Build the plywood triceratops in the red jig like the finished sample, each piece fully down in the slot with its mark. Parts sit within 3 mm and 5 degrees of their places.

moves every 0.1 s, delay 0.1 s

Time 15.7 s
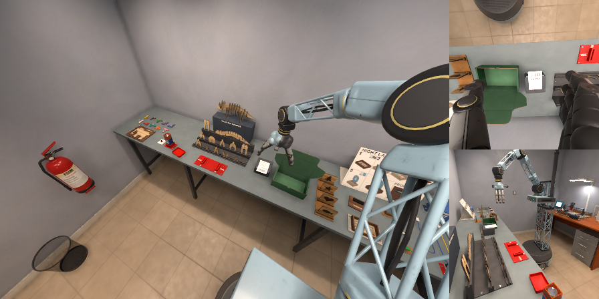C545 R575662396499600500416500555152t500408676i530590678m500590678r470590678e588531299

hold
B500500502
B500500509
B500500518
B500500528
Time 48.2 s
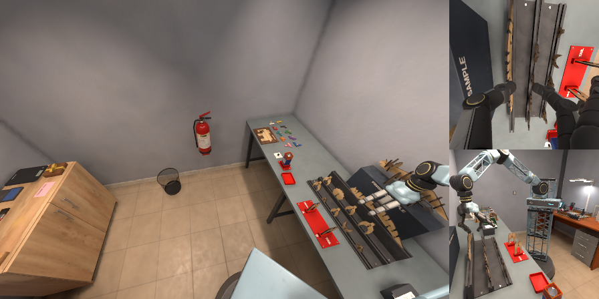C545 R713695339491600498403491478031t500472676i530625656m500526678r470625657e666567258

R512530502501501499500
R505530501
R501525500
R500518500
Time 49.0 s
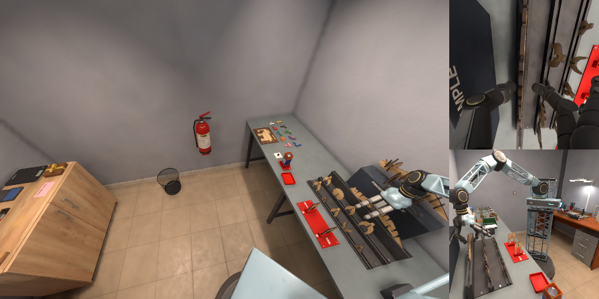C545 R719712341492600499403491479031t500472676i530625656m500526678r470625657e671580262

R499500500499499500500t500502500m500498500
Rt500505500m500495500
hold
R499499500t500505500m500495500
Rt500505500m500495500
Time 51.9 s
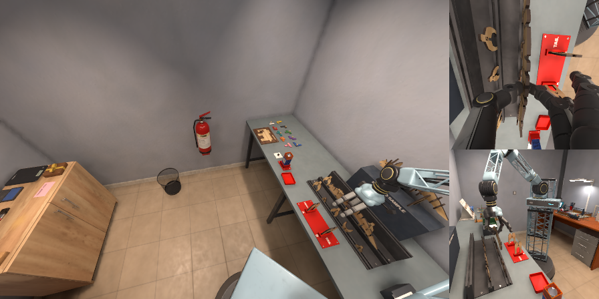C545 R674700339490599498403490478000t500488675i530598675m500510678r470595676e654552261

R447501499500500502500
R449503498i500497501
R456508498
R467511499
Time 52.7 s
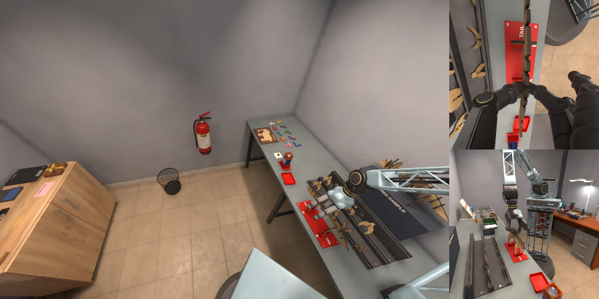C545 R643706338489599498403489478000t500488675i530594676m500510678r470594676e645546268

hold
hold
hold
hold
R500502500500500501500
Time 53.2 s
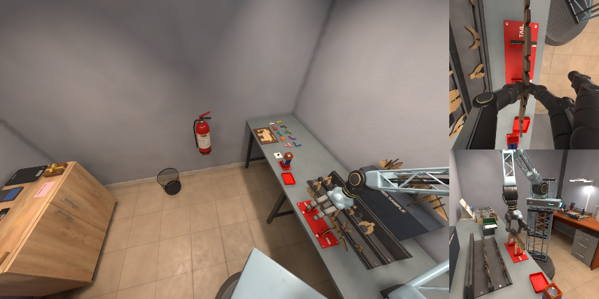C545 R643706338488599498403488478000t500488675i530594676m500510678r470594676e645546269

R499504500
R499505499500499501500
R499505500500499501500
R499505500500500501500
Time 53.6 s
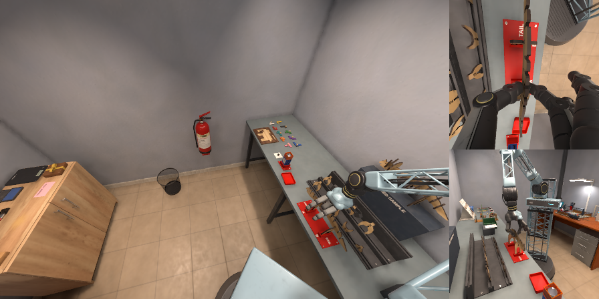C545 R643708338487599498403487478000t500488675i530594676m500510678r470594676e647548269

R500506500
R500506500
R500505500
R500504500
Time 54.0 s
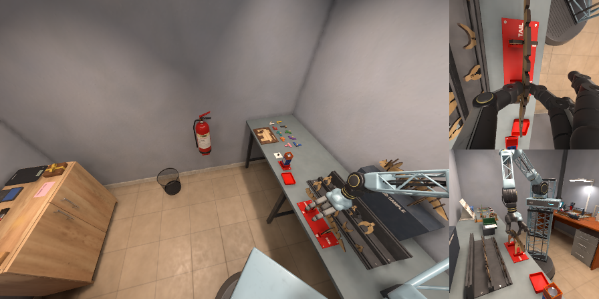C545 R643710338486599498403486478000t500488675i530594676m500510678r470594676e648550270

R500505500
R500505500
R500505500
R500505500
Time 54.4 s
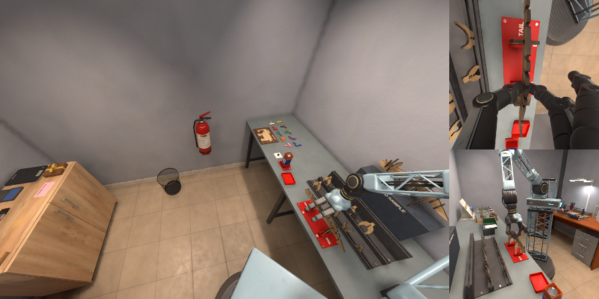C545 R643712338486599498403486478000t500488675i530594676m500510678r470594676e649551271

R500505500
hold
hold
R499501499
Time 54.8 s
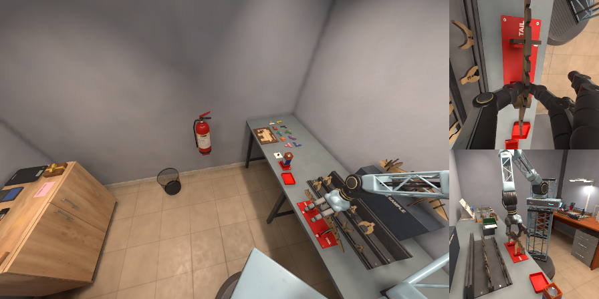C545 R643714338486599498403486478000t500488675i530594676m500510678r470594676e649552272

hold
Rt500518491m500469483
R500501500499500500500t500506497m500489495
Rt500499500m500500501
Rm500501500
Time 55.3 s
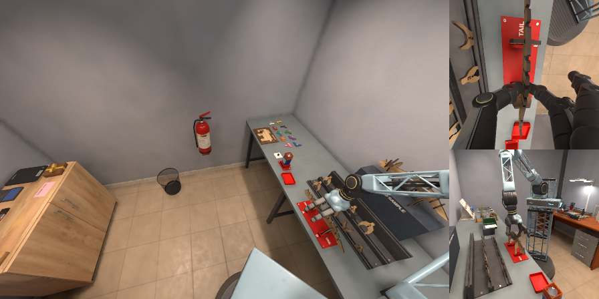C545 R643714338487599497403486478000t500487675i530594676m500511678r470594676e649552272

hold
Rt500499500m500500499
Rt500497500i500502499m500502499r500502499
Rt500492500i500511494m500507499r500511495
Rt500487500i500520489m500512499r500516491
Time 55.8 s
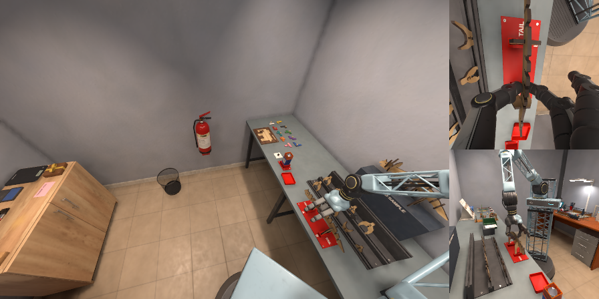C545 R643714338486599497403486478005t500485675i530595676m500513678r470595676e649552272

Ri500520488m500511500r500521488
Rt500494501i500518488m500507501r500519488
Ri500512491r500514490
Ri500508494r500507494
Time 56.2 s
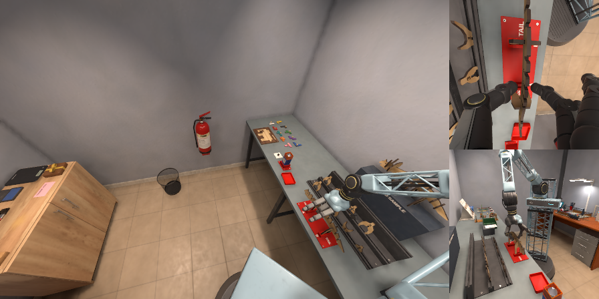C545 R643714338486599497403486478028t500473675i530618662m500524678r470620661e649552272

hold
R500498500t500498500i500502498m500501500r500503497
R500491500500501500500t500496500m500503500
R500483499500503500500r500503497
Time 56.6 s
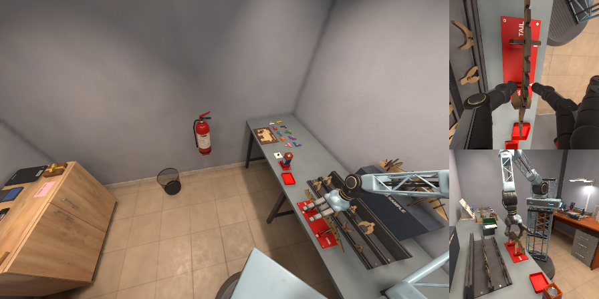C545 R643714338486599497403486478029t500473676i530624658m500525678r470622659e649552272

R500476499500511499500i500503497r500504496
R502473500500519499500
R508471502499525499500m500501500
R515472503499528499500
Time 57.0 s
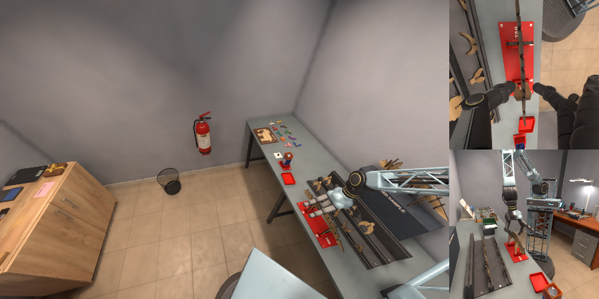C545 R643705338487599499401487492035t500470676i530622660m500528678r470622659e644545269

R523479505500529499500
R528487506500529499500
R532496507499529500500
R534502508499529499500
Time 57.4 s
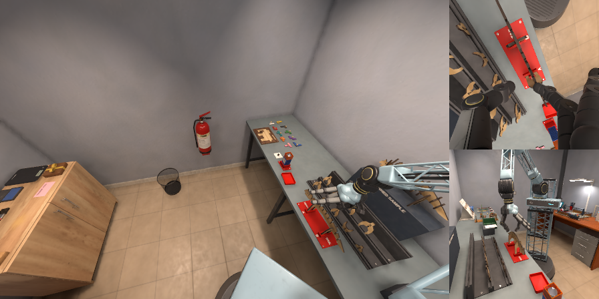C545 R652697340489599503406488532036t500470676i530622659m500529678r470622659e639539266

R533508508499528499500
R531511508500528498500
R529515507500529498500
R527518506500529498500
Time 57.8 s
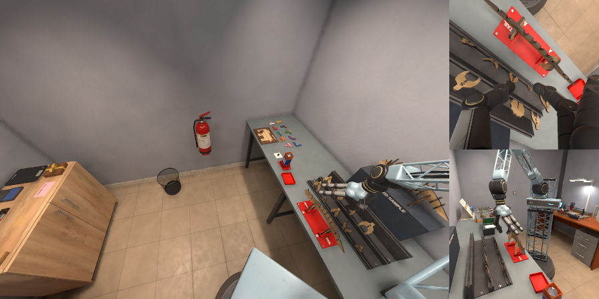C545 R667700343492599506430490571036t500470676i530622659m500529678r470622659e640543272

R522524505500529498500
R518527505500528498500
R511527504499524498500
R506523502499519498500
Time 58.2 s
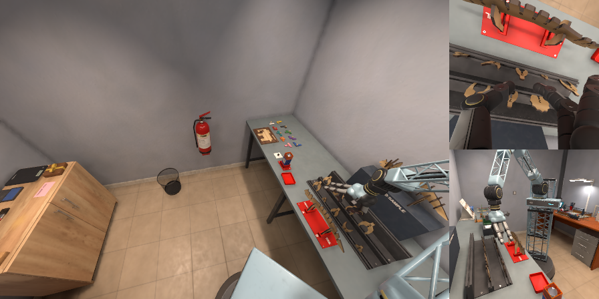C545 R675710346496600508464491593036t500470676i530622659m500529678r470622659e641550282

R502519500500512499500
R501514500
R501508500
hold
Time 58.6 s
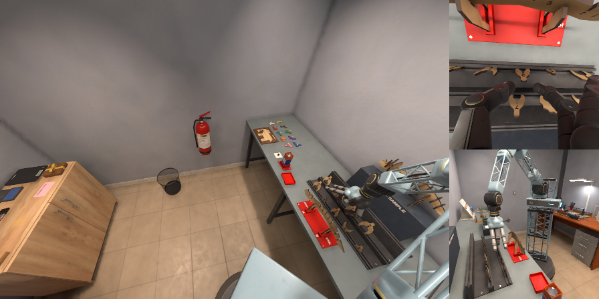C545 R677716346498600508479492597036t500470676i530622659m500529678r470622659e641553285

hold
hold
hold
hold
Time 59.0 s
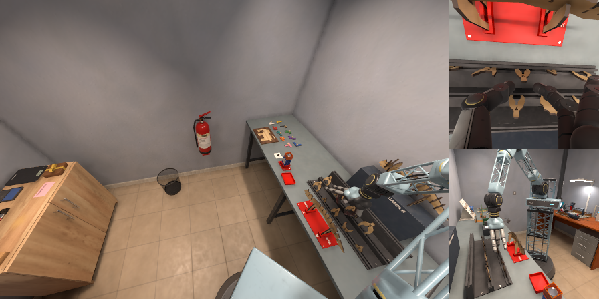C545 R677717346498600508478492597036t500470676i530622659m500529678r470622659e641553286

R498507500500501500500t500504500i500503497m500496500r500503497
R498514501t500505500m500495500
R498518501501501500500t500505500m500495500
R499514501t500505500i500503497m500495500
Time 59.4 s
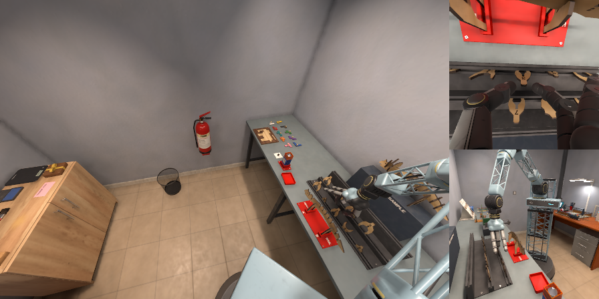C545 R676722346498600508479492597028t500474676i530621660m500524678r470621660e642556287

R499510499t500505500m500495500
R500506500t500505500m500495500
R500503501t500505500m500495500
Rt500505500m500495500
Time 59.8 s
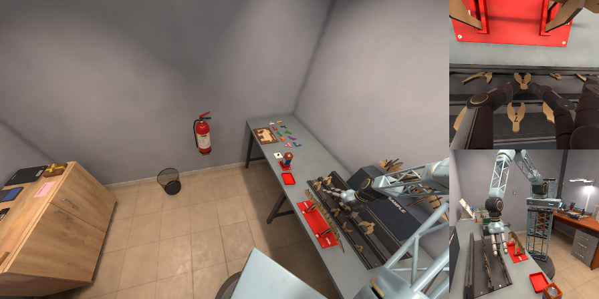C545 R676725346498600509479491597018t500478676i530621661m500520678r470621660e644558288

Rt500505500m500495500
Rt500505500m500495500
Rt500504498m500493497r500503497
Rt500514494i500501499m500478490r500500499
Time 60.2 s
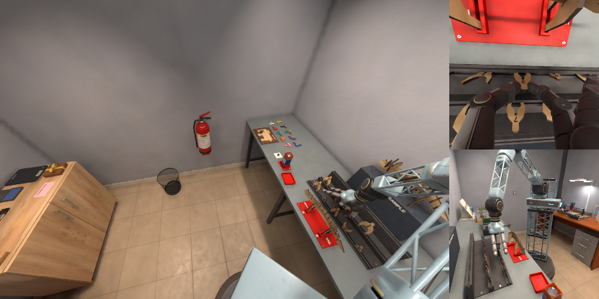C545 R676725347498600509479491597011t500482676i530621661m500516679r470621660e644558288

Rt500523488i500497502m500465480r500497503
Rt500526487i500493505m500461477r500494505
Rt500526487i500493505r500494505
Ri500496503r500493505
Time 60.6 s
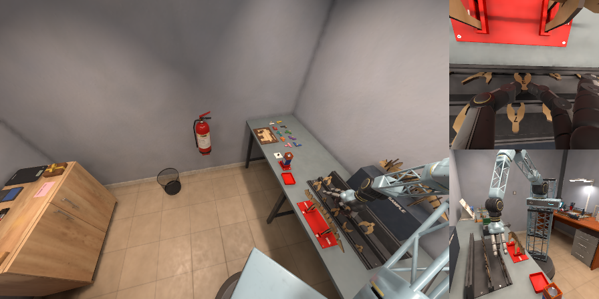C545 R676725347498600509479491597007t500484675i530612668m500514677r470616664e644558288

Ri500499500r500494504
Ri500501499r500496503
R500498500i500501499r500495503
R500491500
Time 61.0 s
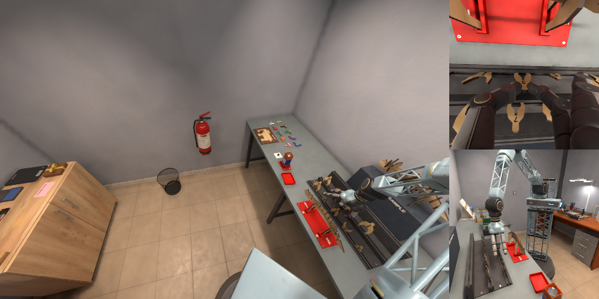C545 R676725347498600509479491597007t500484675i530604673m500514677r470610669e644558288

R500483500500499500500r500498501
R498476500501492499500r500497502
R495474499501484499500
R491473498501478499500
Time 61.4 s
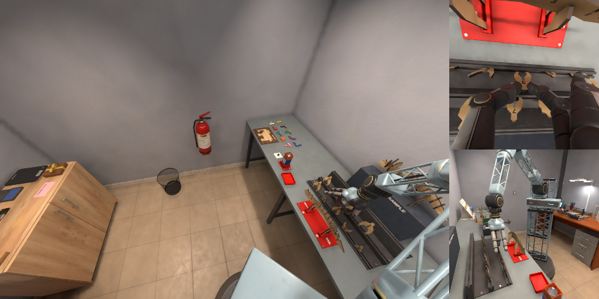C545 R675717347499600509472491596007t500484675i530603673m500514677r470605672e642554286

R487472499502474499500
R483473499502473499500r500501499
R480475498502473500500
R479476499502474500500
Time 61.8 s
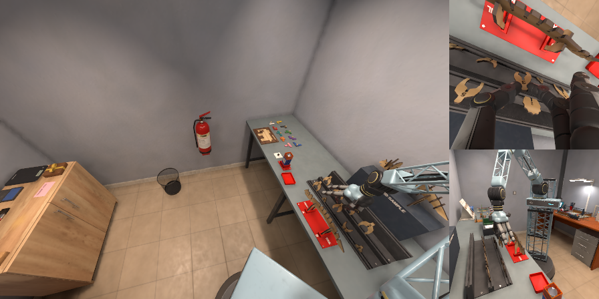C545 R668705346497599511436489576007t500484675i530603673m500514677r470604673e641545274

R478477499502474500500r500498501
R477478499502474499500
R476480499502473499500r500496502
R475480499502473499500
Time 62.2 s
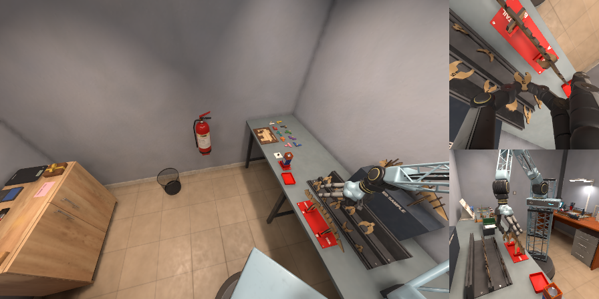C545 R660697346494599513415489551007t500484675i530603673m500514677r470602673e640541268

R474481498502474500500
R473482498502474500500r500497501
R474485499502473500500
R473495499502473499500
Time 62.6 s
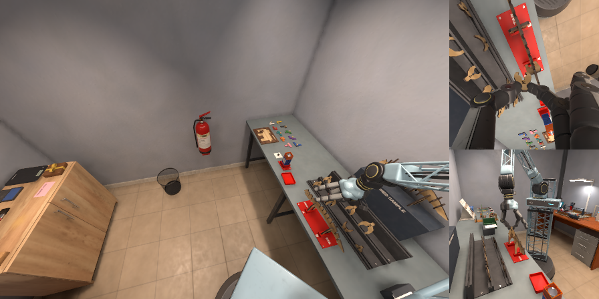C545 R650689345491599513402489515007t500484675i530603673m500514677r470599675e639536260

R475505499502475499500r500497501
R483516499502480500500
R494521500501485500500
R500521500501492501500
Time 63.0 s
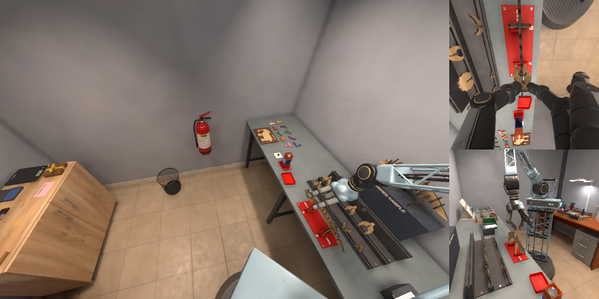C545 R641692344488599512402491482007t500484675i530603673m500514677r470595676e641538258

R500516500
R500508499500500500500
hold
R500500500
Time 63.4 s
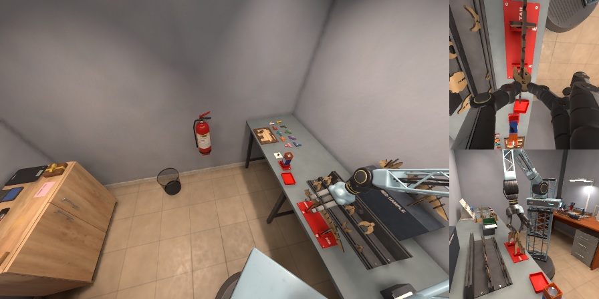C545 R641698344487599512403490478007t500484675i530603673m500514677r470595676e645542261

hold
hold
hold
R500501500
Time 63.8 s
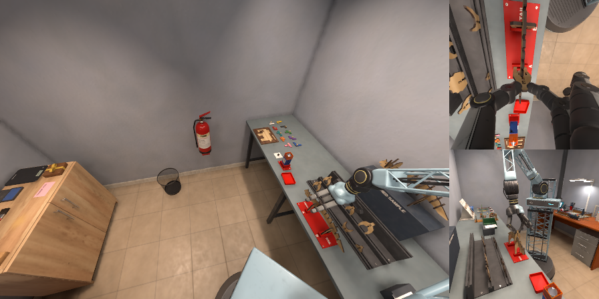C545 R641698344488599512403490478007t500484675i530603673m500514677r470595676e645542261

R500503501
R501505501
R501505501
R500505501
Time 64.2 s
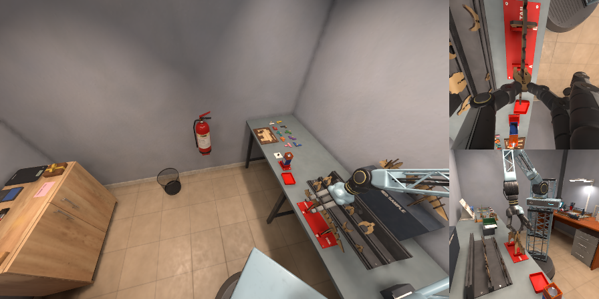C545 R641699344487599512403490478007t500484675i530603673m500514677r470595676e645543261

R500505501
R500505501
R500505500
R500505499
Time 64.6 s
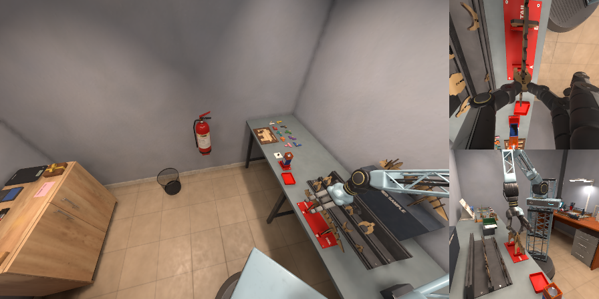C545 R642701345488599512403490478007t500484675i530603673m500514677r470595676e646544263

R500505499
R500505500
R500505500
R500505500
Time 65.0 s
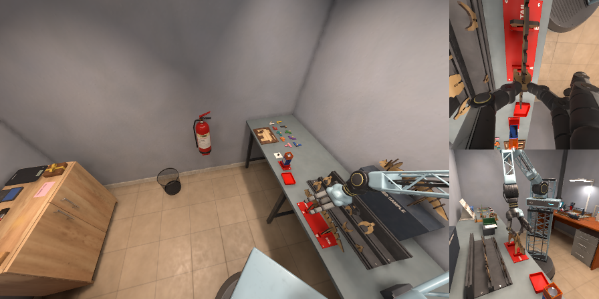C545 R641703345487599512403490478007t500484675i530603673m500514677r470595676e647545264

R500505500
R500505500499500499500
R500505500
R499504500
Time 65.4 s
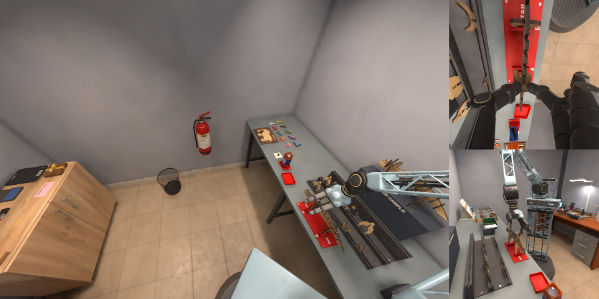C545 R641706345488599511403491478007t500484675i530603673m500514677r470595676e647546265

hold
hold
hold
R500500500
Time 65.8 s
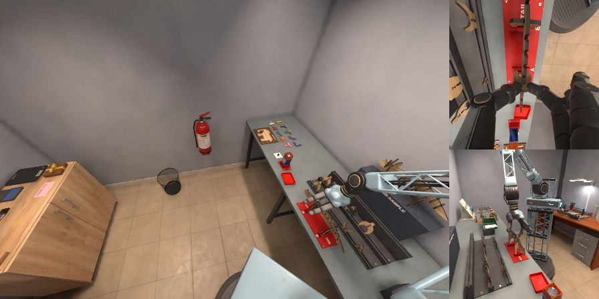C545 R641706345488599511403491478007t500484675i530603673m500514677r470595676e647547266

hold
hold
hold
hold
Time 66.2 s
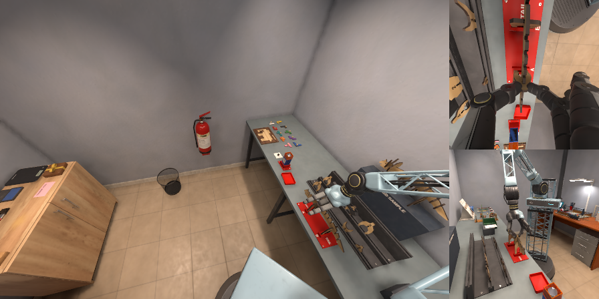C545 R641706345488599511403491478007t500484675i530603673m500514677r470595676e647547266

R500501500t500513495i500503498m500479491
Rt500501500i500501500m500499500
Rt500499500m500501500
R500502500
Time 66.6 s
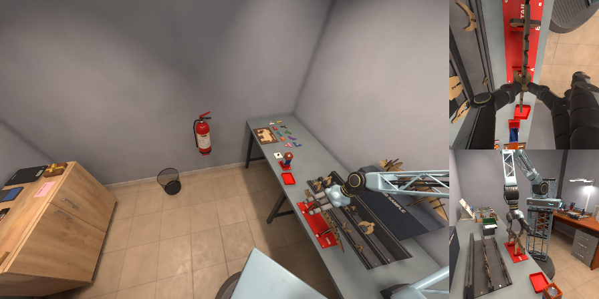C545 R641706345488599511403491478009t500483675i530603674m500516678r470595676e647547266

Rt500499499
Rt500499500m500500499r500502499
Rt500495500i500503498m500504500r500505497
Rt500489500i500512492m500510500r500516491
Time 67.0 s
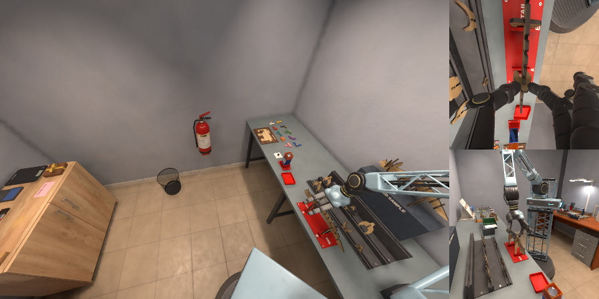C545 R641706345488599511403491478014t500481675i530604673m500518678r470597675e647547267

Rt500486500i500516489m500512500r500520488
Rt500491500i500515488m500508500r500519488
Ri500510492r500514490
Ri500508493r500509493
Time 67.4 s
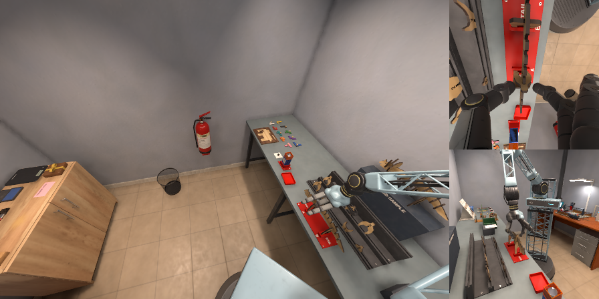C545 R641706345488599511403491478035t500470675i530617664m500528678r470617663e647547267

Ri500508493r500506495
R500498500i500505496
R500490500500501500500
R501481501499504500500
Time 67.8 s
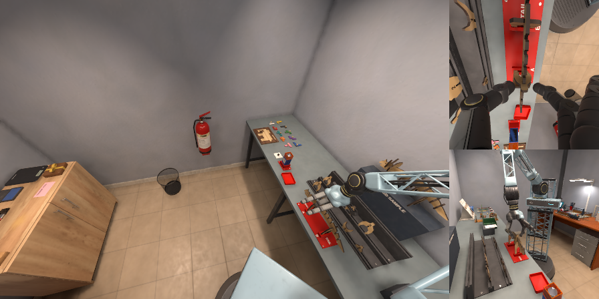C545 R641705345488599511403491478036t500469675i530624658m500528678r470624657e646546266

R505473505499511501500
R510471513499519501500
R520477524498524501500
R527486534498527501500
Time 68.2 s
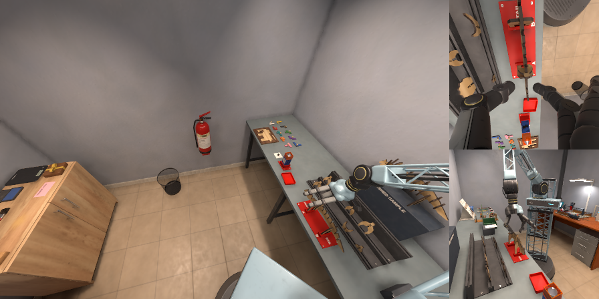C545 R646694350490599512401490501036t500469675i530625657m500528678r470624657e641541265

R531495539497529501500
R532500539498529501500
R532502539498529501500
R533504539498529500500
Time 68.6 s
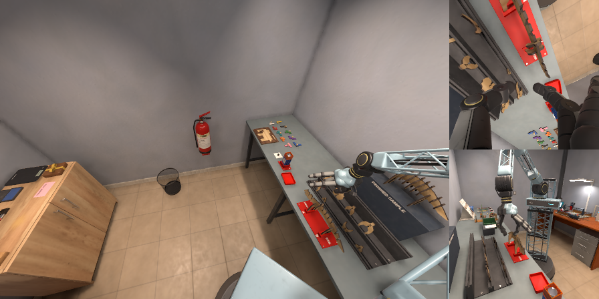C545 R657693363492599511408488537036t500469675i530625657m500528678r470624657e641544273

R533506540498529500500
R532507540498529500500
R532508539498529500500
R531511538498528500500
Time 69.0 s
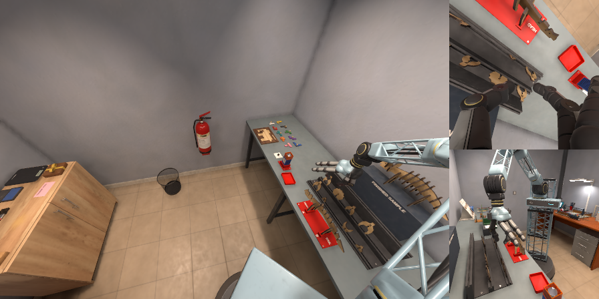C545 R670696380494599510431489572036t500469675i530625657m500528678r470624657e640553287

R530515538498528500500
R529518536499528500500
R524521529499525500500
R517522521499520499500
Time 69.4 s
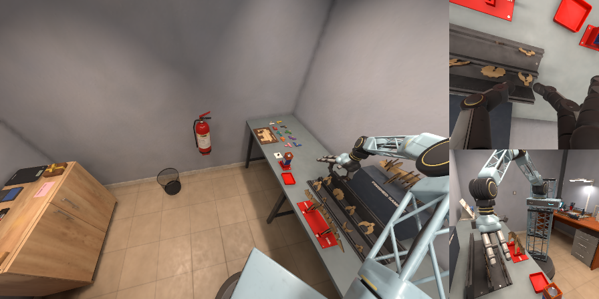C545 R682702395497600509465491593036t500469675i530625657m500528678r470624657e640567302

R509520511500512499500
R504516505500505499500
R502509500
hold
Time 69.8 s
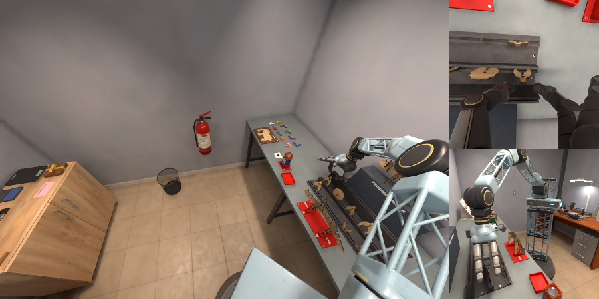C545 R686709399498600507480492598036t500469675i530625657m500528678r470624657e640577309

hold
hold
hold
hold
R500508500501500500500t500502500m500497500
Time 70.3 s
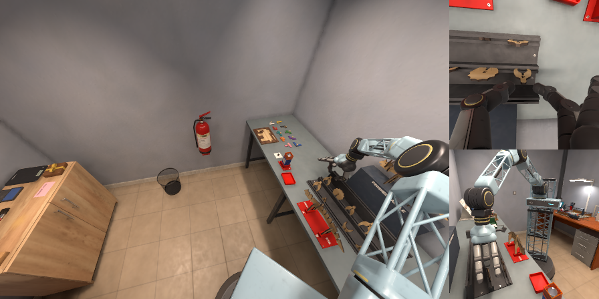C545 R686710399498600508479492597036t500469675i530625657m500528678r470624657e639578309

R501516501t500504500m500495500
R501519501
R501516501t500504500m500495500
R500510500t500504500m500495500
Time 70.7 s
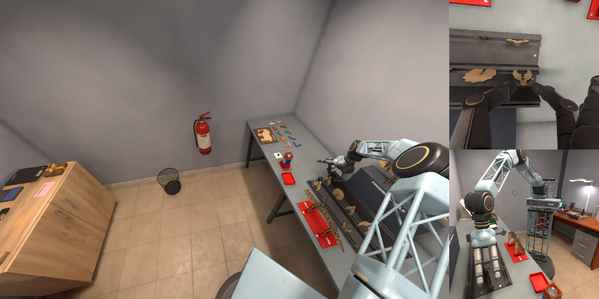C545 R686715399498600508479491597029t500472675i530625657m500524678r470624657e640581310

R500506500
Rt500504500m500495500
Rm500495500
R500500500t500504500m500495500
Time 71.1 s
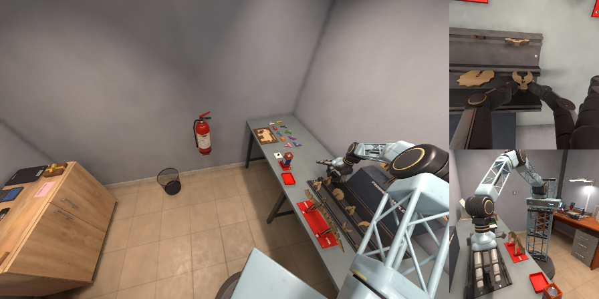C545 R686718400498600509479491597019t500476675i530625657m500519678r470624657e641583311

Rm500495500
Rt500504501m500495500
Rm500495500
Rt500503499i500499501m500493497
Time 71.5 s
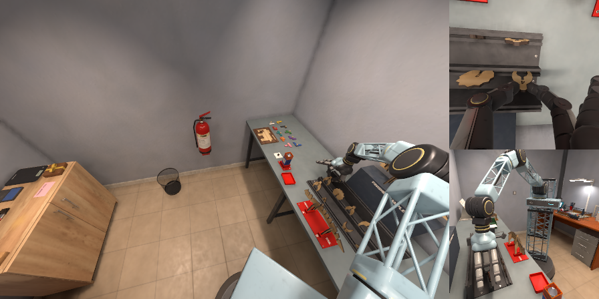C545 R686718400498600509479491597012t500479675i530625657m500514678r470624657e641583311

Rt500513494i500495504m500478489r500495505
Rt500522489i500493506m500465480r500493506
Rt500525487i500493506m500463477r500493506
Rt500525488i500492506m500462478r500492506
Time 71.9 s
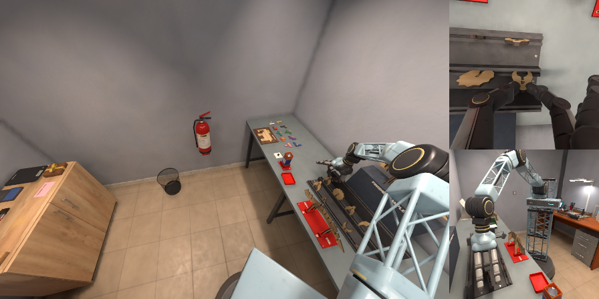C545 R686718400498600509479491597007t500481675i530620661m500512677r470619661e641583311

Ri500492506r500492506
R500498500i500492506m500462477r500492506
R500491500i500492505r500492505
R499482499501498500500i500492505r500492505
